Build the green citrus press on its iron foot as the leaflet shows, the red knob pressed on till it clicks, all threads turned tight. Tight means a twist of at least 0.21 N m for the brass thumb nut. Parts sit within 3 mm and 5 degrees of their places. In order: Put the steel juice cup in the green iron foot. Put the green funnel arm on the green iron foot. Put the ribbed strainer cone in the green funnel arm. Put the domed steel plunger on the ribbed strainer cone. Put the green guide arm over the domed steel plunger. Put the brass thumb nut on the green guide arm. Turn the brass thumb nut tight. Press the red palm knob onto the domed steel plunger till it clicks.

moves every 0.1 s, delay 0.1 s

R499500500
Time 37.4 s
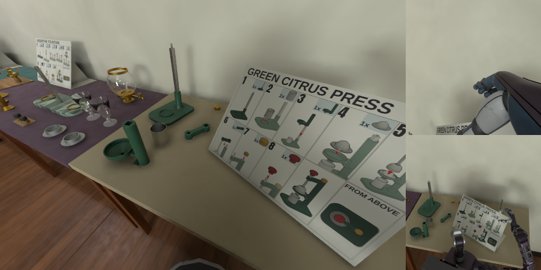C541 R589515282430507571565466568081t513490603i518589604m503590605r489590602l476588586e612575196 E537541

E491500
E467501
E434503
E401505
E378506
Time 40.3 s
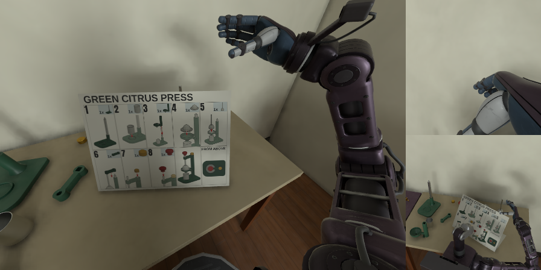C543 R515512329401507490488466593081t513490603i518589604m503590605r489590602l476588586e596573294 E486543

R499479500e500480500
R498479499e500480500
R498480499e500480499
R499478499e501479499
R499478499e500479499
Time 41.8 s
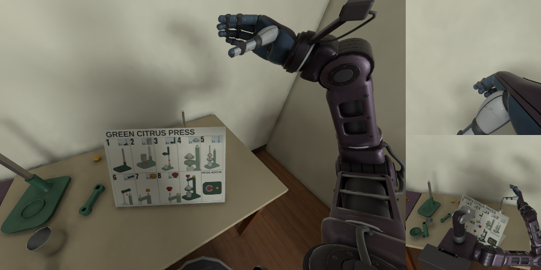C543 R515512329401507490488466593081t513490603i518589604m503590605r489590602l476588586e595573294 E486543

R499477499e501478499
R499478499e501479499
R499479500e501479499
R498479499e500480499
R498478499e500479499
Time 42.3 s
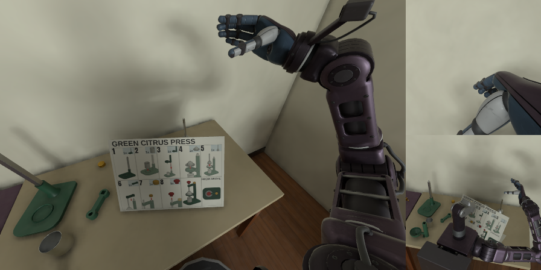C543 R515512329401507490488466593081t513490603i518589604m503590605r489590602l476588586e596572294 E486543

R499477499e501477499
R499478499e501479499
R499478499e500479500
R498479499e500480499
R498481499e501480498
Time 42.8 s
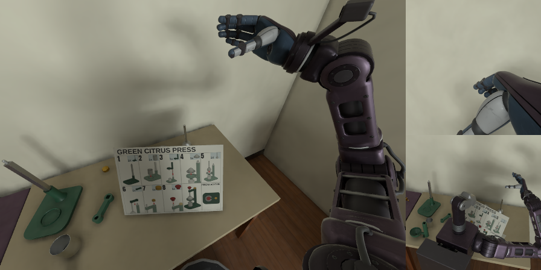C543 R515512329401507490488466593081t513490603i518589604m503590605r489590602l476588586e595573294 E486543

R499485499e502483496
R499488499e502488497
R499492499e500492499
Re500497500
hold
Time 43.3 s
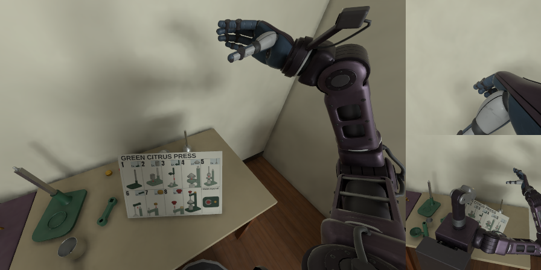C543 R515514329401507490488466593081t513490603i518589604m503590605r489590602l476588586e596574294 E486543

hold
hold
hold
B500500502
B501500507
B502500515
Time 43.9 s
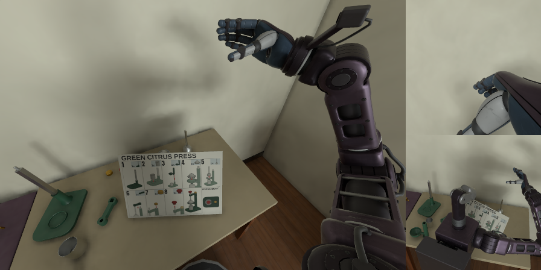C543 R515513329401507490488466593081t513490603i518589604m503590605r489590602l476588586e596574293 E486543

B503501524
B504501532
B505501539
B505501545
B506502553
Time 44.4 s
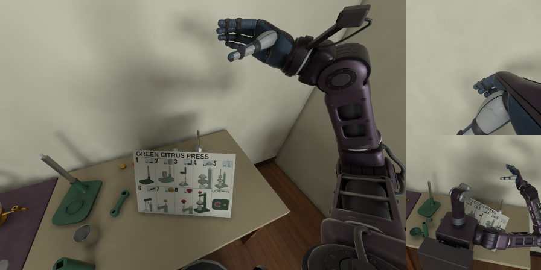C543 R515513329401507490488466593081t513490603i518589604m503590605r489590602l476588586e597574292 E486543

B507502559
B508502565
B508502569
B508503573
B509503578
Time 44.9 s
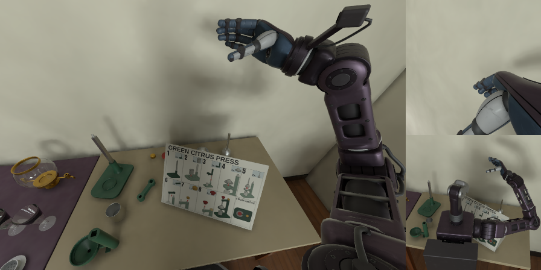C543 R515513329401507490488466593081t513490603i518589604m503590605r489590602l476588586e598573291 E486543

B510503580
B510503582
B510503584
B509503584
B509503582
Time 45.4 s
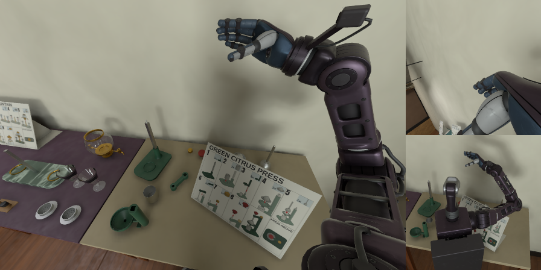C543 R515513329401507490488466593081t513490603i518589604m503590605r489590602l476588586e598573290 E486543

B510503582
B510502580
B509502577
B508503573
B508503568
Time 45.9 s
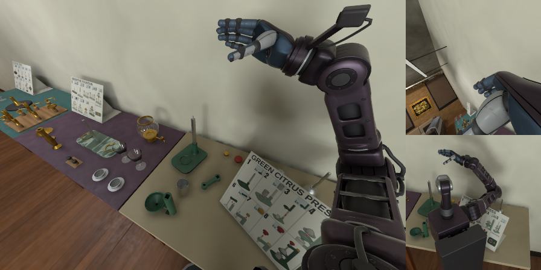C543 R515514329401507490488466593081t513490603i518589604m503590605r489590602l476588586e598573290 E486543

B507502563
B507501558
B506501551
B505502545
B504502537
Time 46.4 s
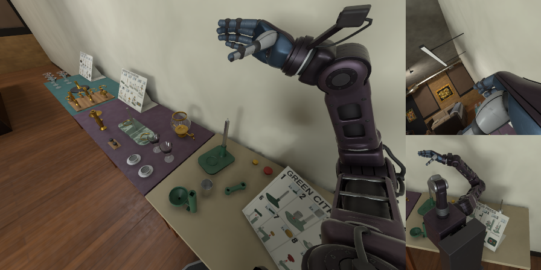C543 R515514329401507490488466593081t513490603i518589604m503590605r489590602l476588586e597574292 E486543

B504501531
B503500522
B502500514
hold
hold
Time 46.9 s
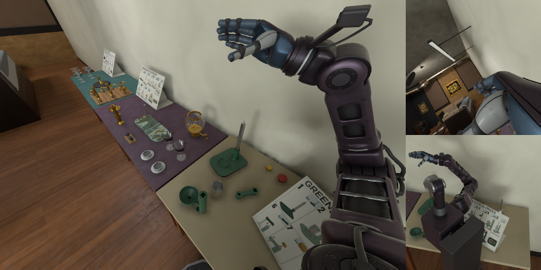C543 R515513329401507490488466593081t513490603i518589604m503590605r489590602l476588586e596574293 E486543

R498499498
hold
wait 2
Rr500499500
Ri501500500r500485501l500495502
Ri502500500m501500500r501459492l503472506
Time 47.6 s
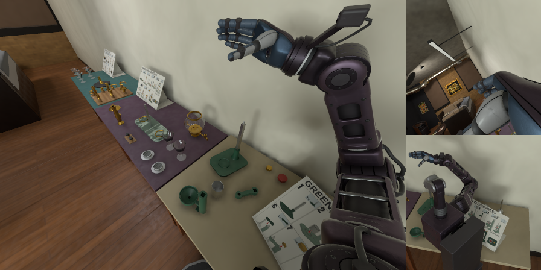C543 R515513329401507490488466593081t513490603i518589604m503590605r489590602l476588586e596574294 E486543

Rm502500500r502448467l506450491
Rr502463457l506453467
Rr501486464l501475462
Rl501495476
Rl500501490
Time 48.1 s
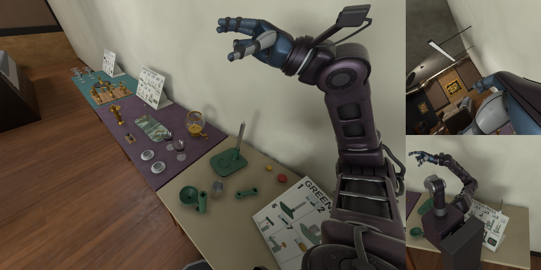C543 R515513329401507490488466593081t513490603i520589604m505590605r491534562l482532560e596574294 E486543

R498501499t500501500i500499500m500499500r500500498
R498509499500498498500
R497521500500494495500
R497537501501489489500
R496550502502484484500
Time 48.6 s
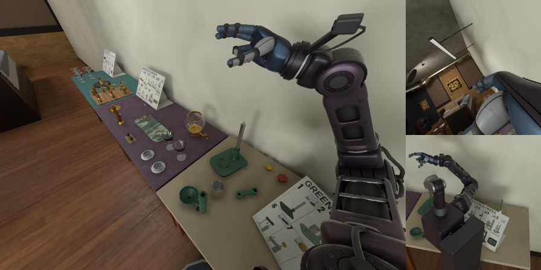C543 R514518329401510486484466593081t513491603i520588604m505589605r491534556l481533551e596575293 E486543

R497555503504480481500
R499556503506477479500
R500555502509475479500
R500551502512475480500e493495510
R500547502514475480500e499482510
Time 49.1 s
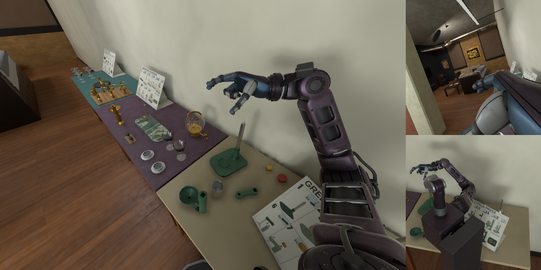C543 R515546330420542457443471577081t513490603i520588604m505589605r491534556l481533551e590584294 E486543

R501545501515476481500e500479510
R501544501517476483500e500478509
R500544501519476485500e503471508
R501542500520476488500e504470506
R502542499521476490500e501475506
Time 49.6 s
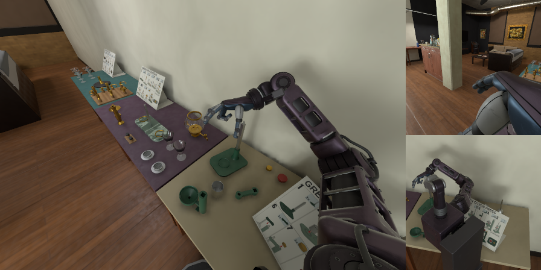C543 R516571330461575447409479536081t513490603i520588604m505589605r491534556l481533551e590574299 E486543

R502543498522476491500e498482506
R501543498523476493500e498489504
R501543498523476496500e499493502
R502544498524476499500e501494500
R502545497524476501500e503496498
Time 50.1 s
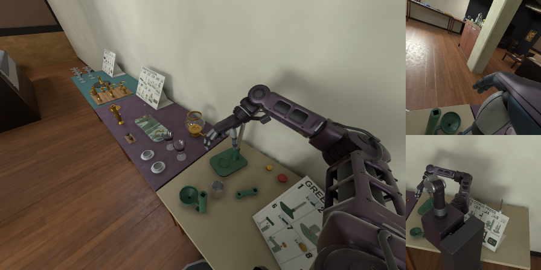C543 R519594331491595470402487488081t513490603i520588604m505589605r491534556l481533551e590565302 E486543

R503546497523476503500e504504496
R503549497523475506500e504513494
R503551497522475508500e504520492
R503554497521475510500e503524491
R503556498520476512500
